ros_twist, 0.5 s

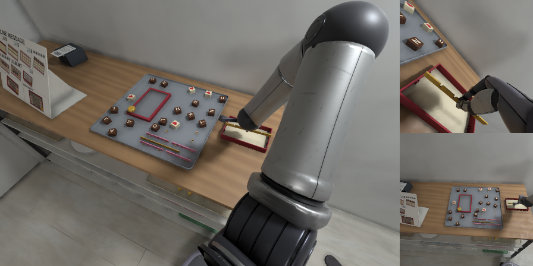R 293 -520 869, 2 -9 -100, 24 -97 9, 0, tips 13 33 105, 14 43 105, 5 37 55, -8 36 49. Base. Head -46 52. Camera 102 -57 1426, 43 -44 -78, -72 -70 0

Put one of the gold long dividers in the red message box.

twist: {linear: {x: 0.000, y: -0.001, z: -0.030}, angular: {x: 0.00, y: 0.00, z: 0.00}}
gripper: {position: 0.000}
thumb: {thumb_x: 0.000, thumb_y: 0.000, thumb_z: 0.000}
index: {index_x: 0.000, index_y: 0.000, index_z: 0.000}
middle: {middle_x: 0.000, middle_y: 0.000, middle_z: 0.000}
ring: {ring_x: 0.000, ring_y: 0.000, ring_z: 0.000}
cmd_vel: {linear: {x: 0.000, y: 0.000}, angular: {z: 0.000}}
head: {pan: 0.00, tilt: 0.00}
